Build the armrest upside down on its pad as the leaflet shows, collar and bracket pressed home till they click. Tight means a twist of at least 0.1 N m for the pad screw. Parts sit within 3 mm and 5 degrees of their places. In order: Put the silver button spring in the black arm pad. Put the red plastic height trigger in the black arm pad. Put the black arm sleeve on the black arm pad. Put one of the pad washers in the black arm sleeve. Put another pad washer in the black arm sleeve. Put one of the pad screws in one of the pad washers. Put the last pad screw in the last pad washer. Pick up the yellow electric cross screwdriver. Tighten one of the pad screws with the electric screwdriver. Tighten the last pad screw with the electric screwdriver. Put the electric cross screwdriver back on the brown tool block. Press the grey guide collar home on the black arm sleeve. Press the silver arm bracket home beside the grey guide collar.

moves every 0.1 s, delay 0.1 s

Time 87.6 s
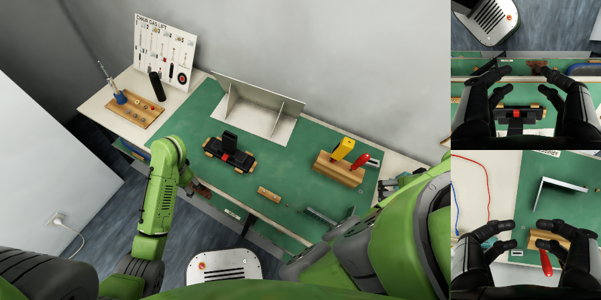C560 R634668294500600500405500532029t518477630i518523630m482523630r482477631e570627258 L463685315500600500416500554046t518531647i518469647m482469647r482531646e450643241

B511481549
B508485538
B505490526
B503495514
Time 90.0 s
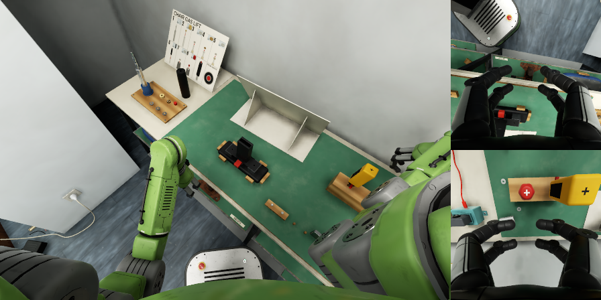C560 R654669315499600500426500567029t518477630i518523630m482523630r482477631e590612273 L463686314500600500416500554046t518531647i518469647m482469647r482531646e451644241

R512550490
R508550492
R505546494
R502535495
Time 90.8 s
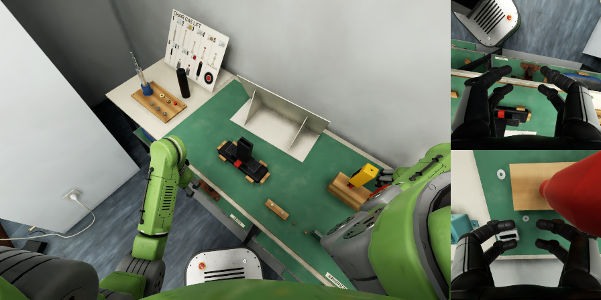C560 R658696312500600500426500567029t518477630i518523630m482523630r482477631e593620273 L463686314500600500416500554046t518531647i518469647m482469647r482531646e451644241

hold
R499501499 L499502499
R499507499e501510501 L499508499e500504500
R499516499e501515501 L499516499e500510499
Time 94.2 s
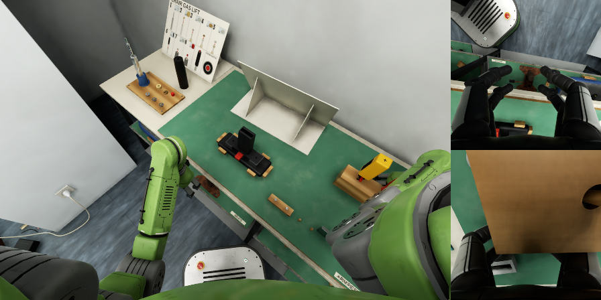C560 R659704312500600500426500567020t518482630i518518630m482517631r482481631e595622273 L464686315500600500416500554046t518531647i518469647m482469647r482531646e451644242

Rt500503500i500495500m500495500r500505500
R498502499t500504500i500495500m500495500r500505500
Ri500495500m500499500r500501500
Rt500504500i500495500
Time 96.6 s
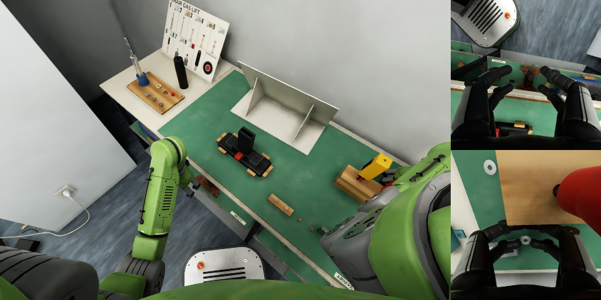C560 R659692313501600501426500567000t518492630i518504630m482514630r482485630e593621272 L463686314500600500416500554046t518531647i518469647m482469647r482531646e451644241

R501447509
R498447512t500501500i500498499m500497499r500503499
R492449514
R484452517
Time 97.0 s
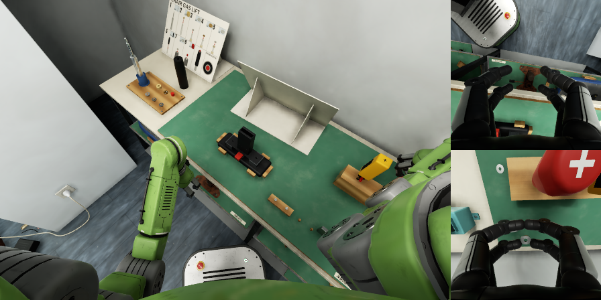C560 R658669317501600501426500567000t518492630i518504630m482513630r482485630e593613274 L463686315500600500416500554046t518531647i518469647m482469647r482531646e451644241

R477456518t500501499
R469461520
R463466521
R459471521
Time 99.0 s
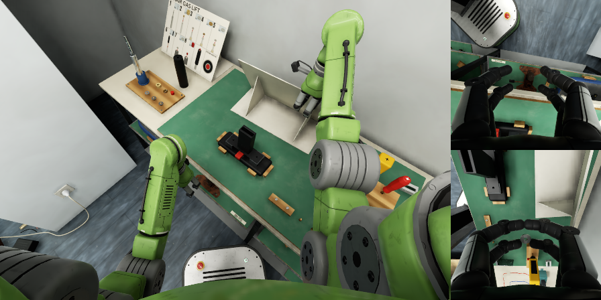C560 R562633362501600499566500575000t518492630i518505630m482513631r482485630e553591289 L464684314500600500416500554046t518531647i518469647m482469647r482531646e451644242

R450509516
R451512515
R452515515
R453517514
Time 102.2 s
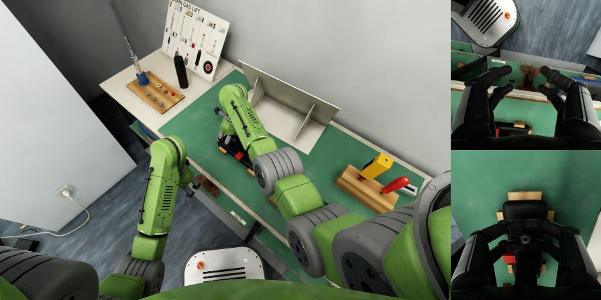C560 R508691369500600500566500575000t518492630i518505630m482513630r482485630e532615296 L464686314500600500416500554046t518531647i518469647m482469647r482531646e451643241

hold
Rt500501499i500499499
Rt500496500i500504500m500501500r500499500
R501499499t500489501i500513500m500506500r500495500
Rt500487501i500516500m500509500r500493500
Ri500514500
R500499499
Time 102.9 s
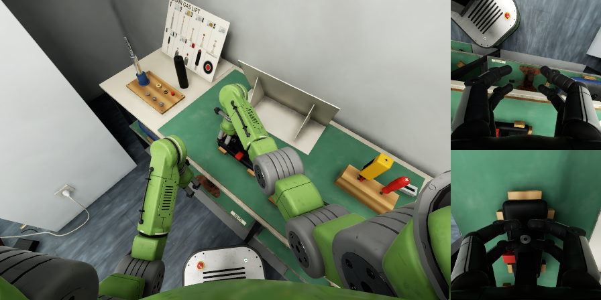C560 R509691369500600500566500575020t518481631i518516630m482519630r482481630e532615296 L464686314500600500416500554046t518531647i518469647m482469647r482531646e451643241

Rt500499499
hold
hold
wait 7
R500483499t500499500i500501500m500501500r500499500
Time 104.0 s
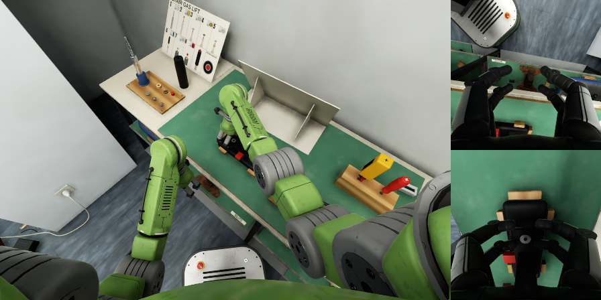C560 R509690369500600500566500575028t518478630i518522630m482522630r482478630e532615296 L464686314500600500416500554046t518531647i518469647m482469647r482531646e451643241

R500465499
R500453500
R501448501r500499500
R504445503
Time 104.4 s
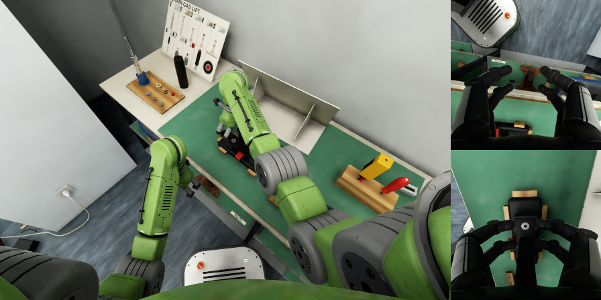C560 R509672369500600501566500575029t518477630i518523630m482523630r482477630e533609295 L464686314500600500416500554046t518531647i518469647m482469647r482531646e451643241

R508445504
R516448503
R526452502
R537460499499501500500
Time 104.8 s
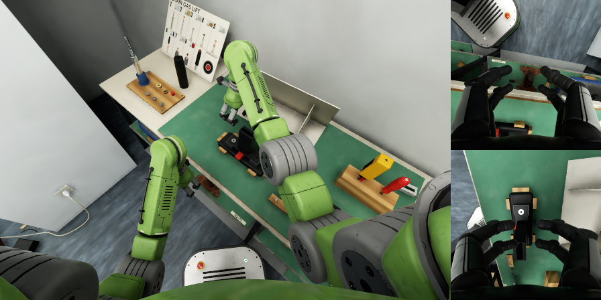C560 R515650371500600501566500575029t518477630i518523630m482523630r482477631e535598296 L464686314500600500416500554046t518531647i518469647m482469647r482531646e452643241

R545468496e519489498
R550477492
R553483489
R553488486
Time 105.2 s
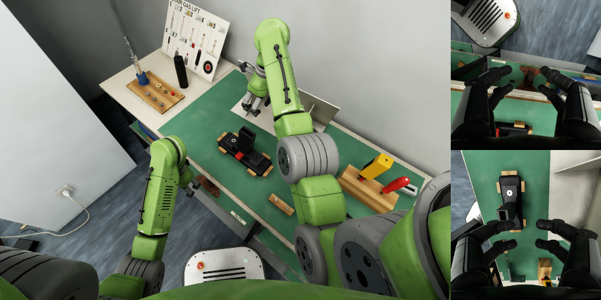C560 R536639368499600501567500574029t518477630i518523630m482523630r482477631e544595293 L464685314500600500416500554046t518531647i518469647m482469647r482531646e451643241

R553492484
R553495481
R552496479500498499500e519508487
R551498477501490499500e518517485 Le500502502
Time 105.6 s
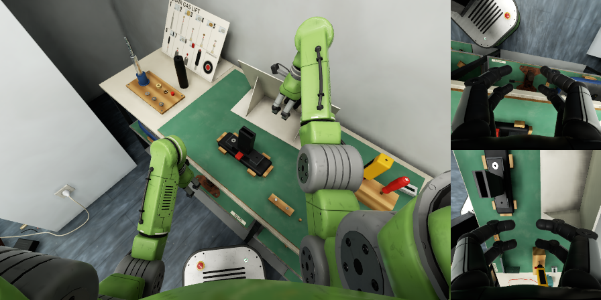C560 R559636360499600501566500575029t518477630i518523630m482523630r482477631e552595286 L464685314500600500416500554046t518531647i518469647m482469647r482531646e451643241

R551499476503482499500
R550499474504477499500
R549500472504475498500
R548501470504473497500
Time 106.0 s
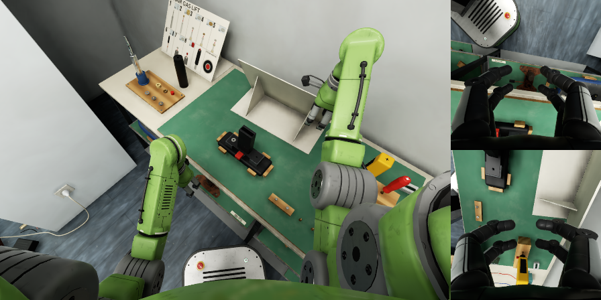C560 R580636349499600507539494592029t518477630i518523630m482523630r482477631e559602277 L464684314500600500416500554046t518531647i518469647m482469647r482531646e451643241

R547502469503472496500
R546502469503472496500
R545502468502472496500
R544503466501471496500
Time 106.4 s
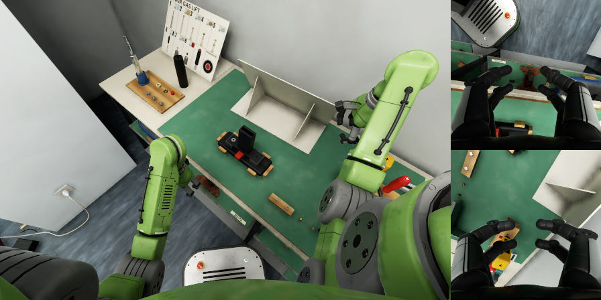C560 R598636338500599512503488599029t518477630i518523630m482523630r482477631e563607271 L464684314500600500416500554046t518531647i518469647m482469647r482531646e451643241

R543504465501469495500e510504487
R542504464501468495500e509500487
R540504463500468495500e510500489
R538505461499467495500e511501490
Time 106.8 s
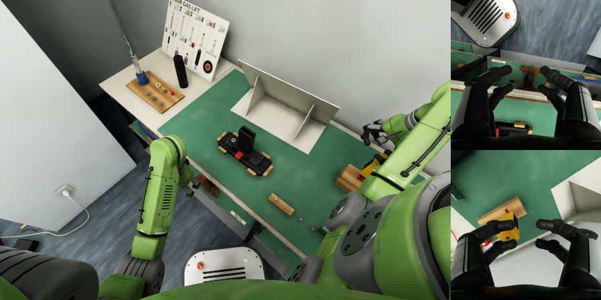C560 R619639321500599514451488586030t518477630i518523630m482523630r482477631e568610264 L464685315500600500416500554046t518531647i518469647m482469647r482531646e451643241

R537506461498465494500e512500491
R536508460497464494500e512501492
R533510460497464495500e513502493
R531513461497464496500e512504493
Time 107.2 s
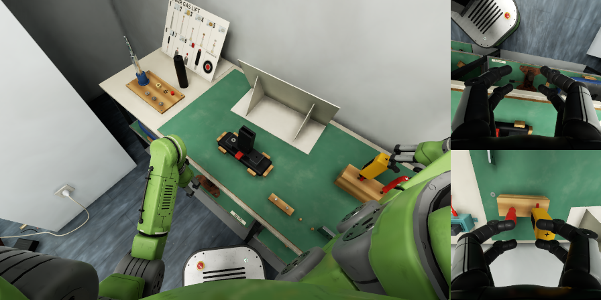C560 R635643303500599511413495549030t518477630i518523630m482523630r482477631e574610260 L464685315500600500416500554046t518531647i518469647m482469647r482531646e451643242

R528515462496465496500e512506493 Le500500500
R525520464496465496500e510509494 Le500499500
R522525466496464497500e509512494 Le500498500
R518532471495464497500
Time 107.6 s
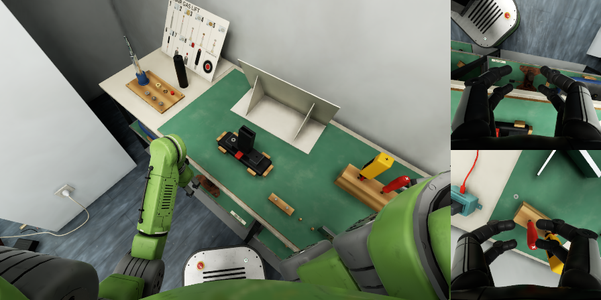C560 R645650289500600507400499504030t518477630i518523630m482523630r482477631e578612258 L463684315500600500416500554046t518531647i518469647m482469647r482531646e451642242

R515537477496465497500e505522496 Le500499500
R511543484497472498500
R509547490497480499500
R507551497498489498500
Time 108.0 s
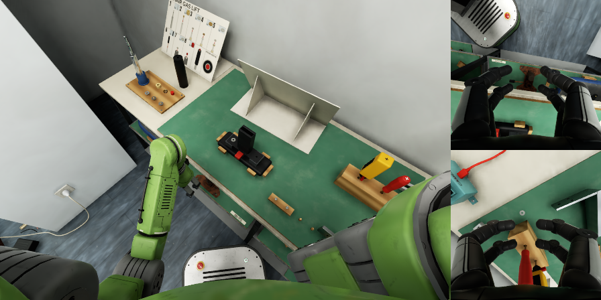C560 R652670280499600500410499456030t518477630i518523630m482523630r482477631e581624256 L463684315500600500416500554046t518531647i518469647m482469647r482531646e451642241

R506552502
R504545505
R503535506
R501524505
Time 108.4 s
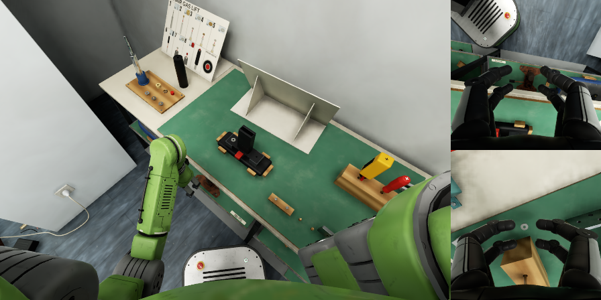C560 R654689281499600500412499453030t518477630i518523630m482523630r482477631e581629256 L463684315500600500416500554046t518531647i518469647m482469647r482531646e451642241

R500515504
R500508502
hold
hold
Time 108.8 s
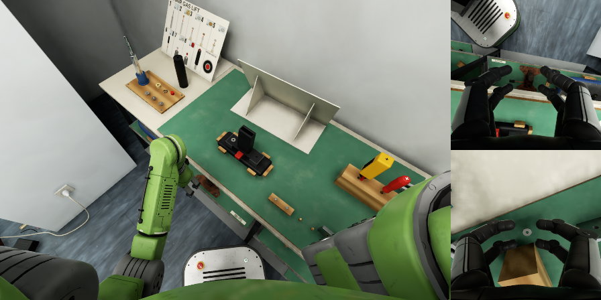C560 R655695282500600500412500453030t518477630i518523630m482523630r482477631e582631257 L463684315500600500416500554046t518531647i518469647m482469647r482531646e451642241

hold
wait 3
R498510499500500501500
R496520499501500501500
R497519499
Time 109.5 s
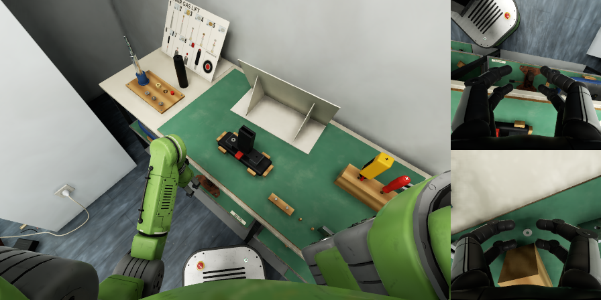C560 R655697282500600500412500453030t518477630i518523630m482523630r482477631e582631257 L463684315500600500416500554046t518531647i518469647m482469647r482531646e451642241

R499513499
hold
R499501499
Rt500499501i500500501
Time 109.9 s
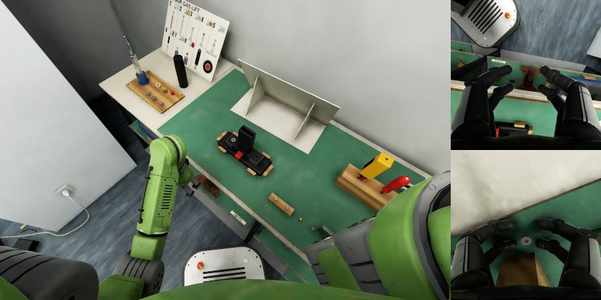C560 R655703282500600500412500453029t518478630i518523630m482523630r482477630e582633257 L464684315500600500416500554046t518531647i518469647m482469647r482531646e451642241

Rm500500501
Rt500502501i500498501m500498501r500502501
Rt500505501i500496501m500496501r500504501
Ri500495500m500495500r500505500
Rt500504500i500495500m500495500r500505500
Rt500503500i500495500m500495500r500505500
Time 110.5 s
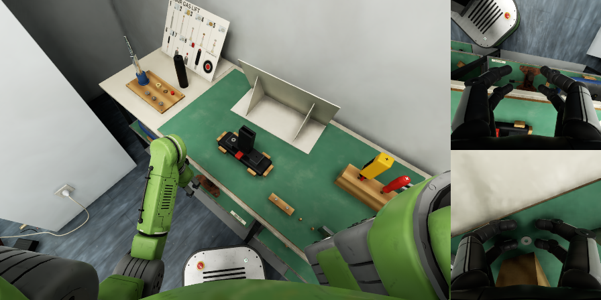C560 R655702282500600500412500453022t518481631i518520630m482520631r482481631e582633257 L464684315500600500416500554046t518531647i518469647m482469647r482531646e451642242

Ri500495500m500495500r500505500
Ri500495500m500495500r500505500
Rt500503500i500495500m500495500r500505500
Rt500504500i500495500m500501500r500505500
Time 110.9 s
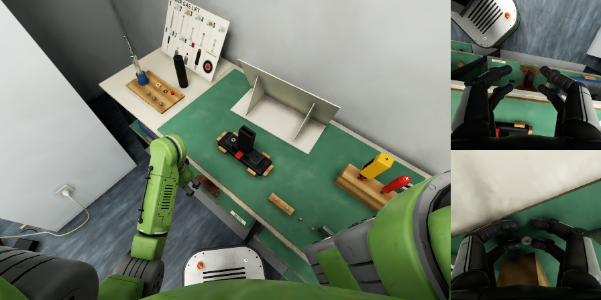C560 R655702282500600500412500453016t518483631i518515630m482515631r482485631e582633257 L464684315500600500416500554046t518531647i518469647m482469647r482531646e451642241

Rt500504500i500495500m500501500r500501500
Rt500504500i500495500
Rt500504500i500495500
Rt500504500i500495500
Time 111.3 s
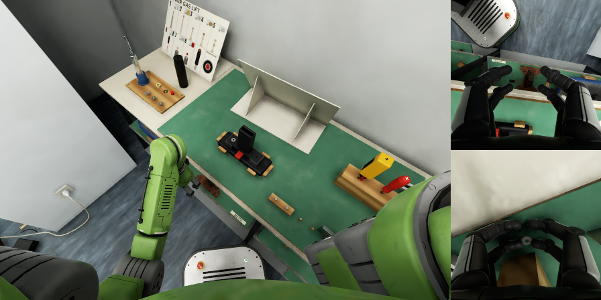C560 R655702282500600501412500453006t518487631i518509630m482516631r482486631e582633257 L463684315500600500416500554046t518531647i518469647m482469647r482531646e451642241

Rt500504500i500496500
Rt500504500
Rt500504500
Rt500504500
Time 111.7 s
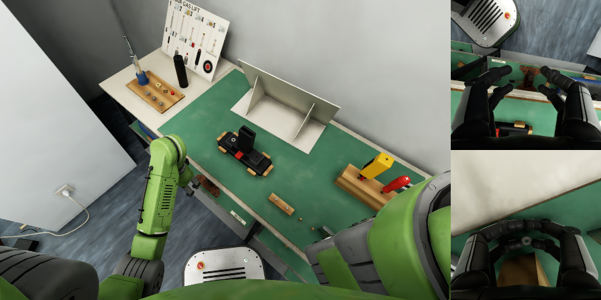C560 R655702282500600501412500453000t518491631i518506630m482515631r482486631e582633257 L464684315500600500416500554046t518531647i518469647m482469647r482531646e451642241

Rt500504500
Rt500500499i500497499m500497499r500503499
Rt500502498i500494497m500494497r500506497
hold
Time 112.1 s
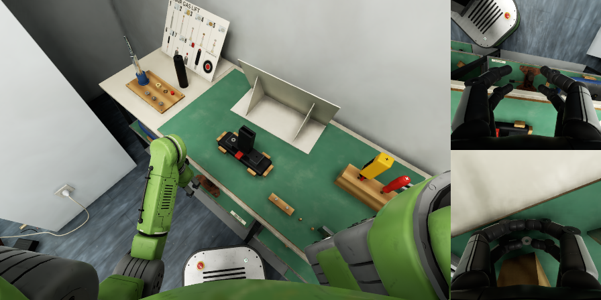C560 R655702282500600500412500453000t518492630i518505630m482515631r482486631e582633257 L464684315500600500416500554046t518531647i518469647m482469647r482531646e451642241

hold
R498496499
R498490499
R500481500501500501500
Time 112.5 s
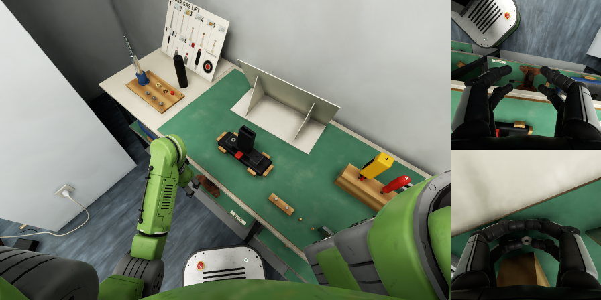C560 R654702282500600500412500453000t518492630i518504630m482515630r482486631e582633257 L463684315500600500416500554046t518531647i518469647m482469647r482531646e451642241

R499473499502500502500
R500460501505501505500
R500450503508501508500r500506497
R500446506510501509500
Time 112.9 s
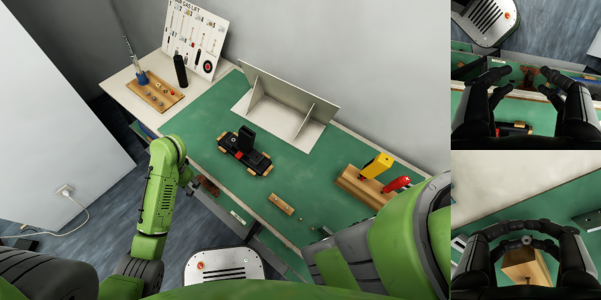C560 R654684283494599508411498454000t518492630i518504630m482515630r482487631e585627256 L463684315500600500416500554046t518531647i518469647m482469647r482531646e451642241

R499446509509501509500
R498446514508501508500t500501499i500497499m500497499r500504499
R497447518508501508500
R495449523507501507500i500498499
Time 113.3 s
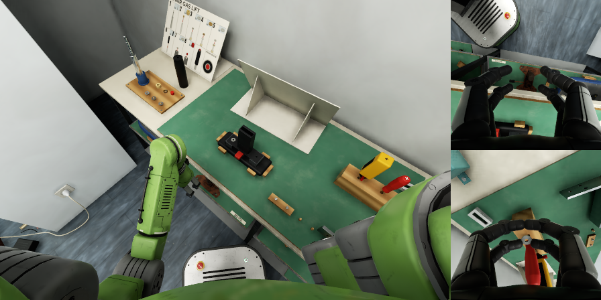C560 R653664289484597519411495455000t518492630i518505630m482515630r482487631e589618256 L463684315500600500416500554046t518531647i518469647m482469647r482531646e451642242

R493452527506501506500i500498498e509459508 Le500499500
R490456532505500505500e505460510 Le500500500
R487461536504500504500e501465512 Le500501500
R481468539e496475514
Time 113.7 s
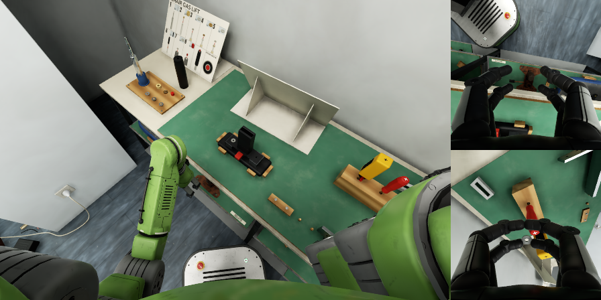C560 R650646302478594527411492455000t518492630i518505630m482515631r482487631e592603260 L463686315500600500416500554046t518531647i518469647m482469647r482531646e451643241

R476474542
R470483542499500500500t500501499
R465492540498500498500
R461500537497499497500
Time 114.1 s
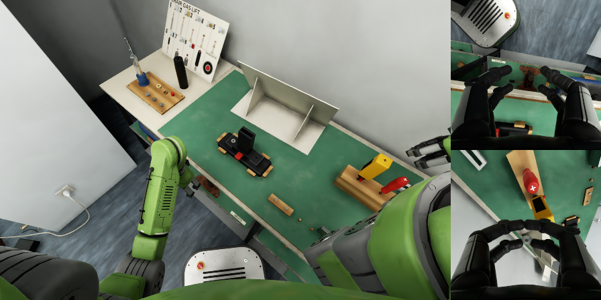C560 R639637321477594526411491455000t518492630i518505630m482515631r482487631e589596266 L463686315500600500416500554046t518531647i518469647m482469647r482531646e451644241

R458506533496499496500
R455512528495499495500e475518510
R453516523494499495500e474523508 Le500503501
R452519518493499494500e474519506
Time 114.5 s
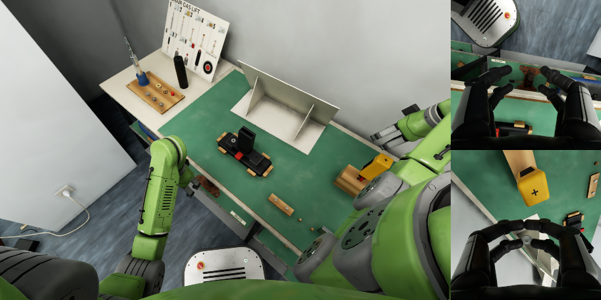C560 R618641336485597518411495455000t518492630i518505630m482515631r482487631e576602272 L464685314500600500416500554046t518531647i518469647m482469647r482531646e451643241

R451521515492499493500e473515504 Le500499501
R450523511491499492500
R450524508491498492500
R451525504493499495500
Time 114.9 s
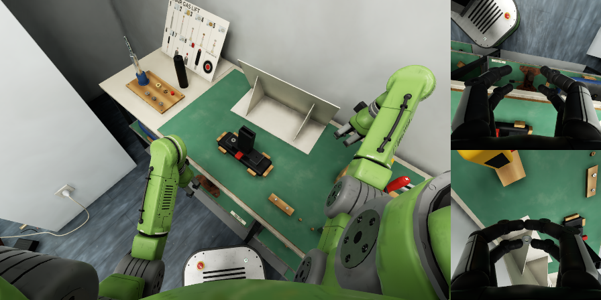C560 R598651341497600504412499453000t518492630i518505630m482515631r482487631e564608273 L464685314500600500416500554046t518531647i518469647m482469647r482531646e451643241

R451525501496500497500
R451525498
R452525496
R451526493
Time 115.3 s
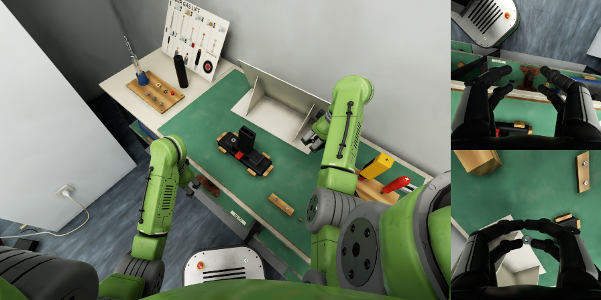C560 R579661342500600500411501454000t518492630i518505630m482515631r482487631e557612270 L464685314500600500416500554046t518531647i518469647m482469647r482531646e451643241

R451525492
R452524490
R452522488
R451521485
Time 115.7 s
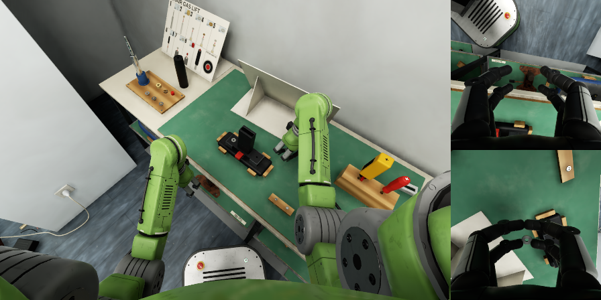C560 R558672338500600501412501453000t518492630i518505630m482515631r482487631e551617263 L464685314500600500416500554046t518531647i518469647m482469647r482531646e451643241

R451518484
R451514483
R453509484
R463503487499499501500
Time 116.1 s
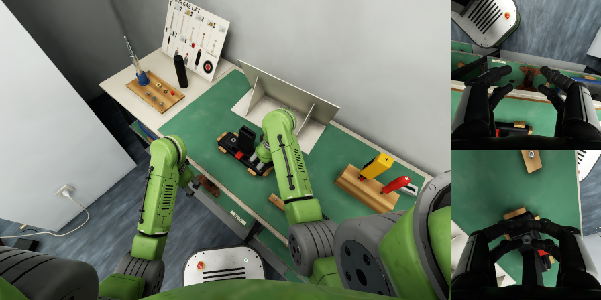C560 R534680331501600501412501453000t518492630i518505630m482515631r482487631e547619255 L464685315500600500416500554046t518531647i518469647m482469647r482531646e451643241

R474499491
R487498496500500501500
hold
hold
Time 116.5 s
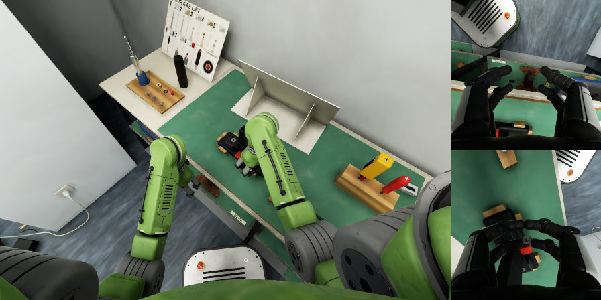C560 R527680329500600501412501453000t518492630i518505630m482515631r482487631e546619254 L464685315500600500416500554046t518531647i518469647m482469647r482531646e451643241

hold
hold
hold
B498498495
B491491482
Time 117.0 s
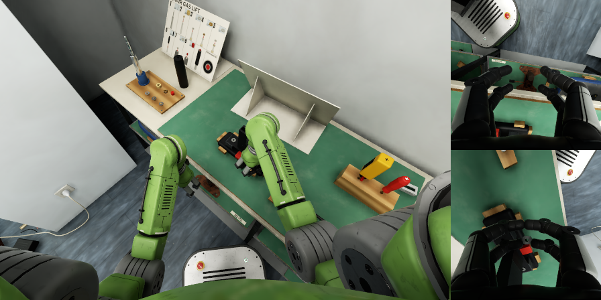C560 R527680329500600500412500453000t518492630i518505630m482515631r482487631e546619254 L464685315500600500416500554046t518531647i518469647m482469647r482531646e451643241

B482481465
B475474450
B471470442
B471470443
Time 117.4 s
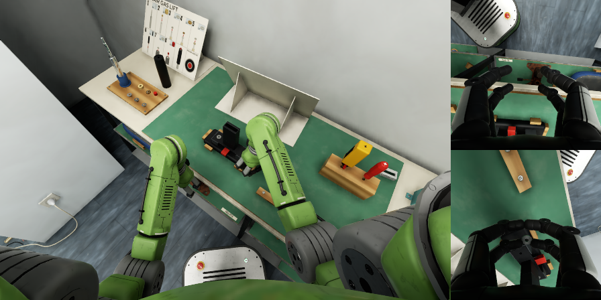C560 R528680328500600500412500453000t518492630i518505630m482515631r482487631e551619250 L465685314500600500416500554046t518531647i518469647m482469647r482531646e455643240

R499500499 B475474451
B483482465
B492492482
hold
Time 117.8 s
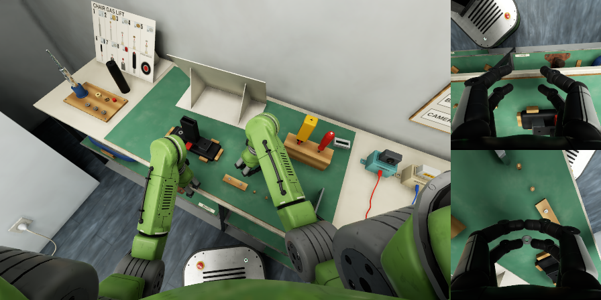C560 R525680330499600501412499453000t518492630i518505630m482515631r482487631e543619256 L462684315499600500416499554046t518531647i518469647m482469647r482531646e449643243

hold
hold
hold
hold
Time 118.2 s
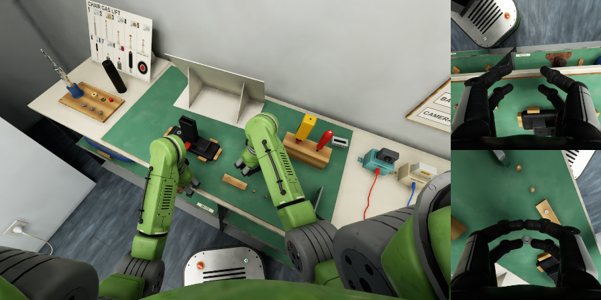C560 R527680329500600500412500453000t518492630i518505630m482515631r482487631e548619254 L464685314500600500416500554046t518531647i518469647m482469647r482531646e453643241

hold
hold
hold
R487501508500496500500
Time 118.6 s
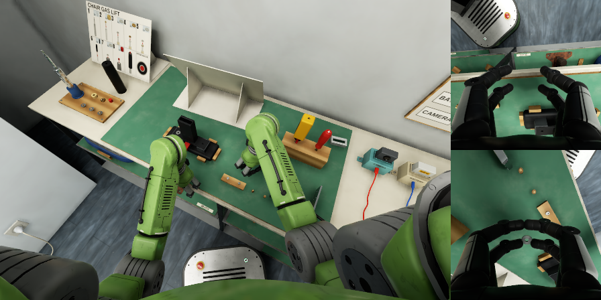C560 R526680329500600500412500453000t518492630i518505630m482515631r482487631e546619255 L464685315500600500416500554046t518531647i518469647m482469647r482531646e451643242

R476501516500491500500
R469501521500487500500
R464502524500486500500
R461502526501485500500
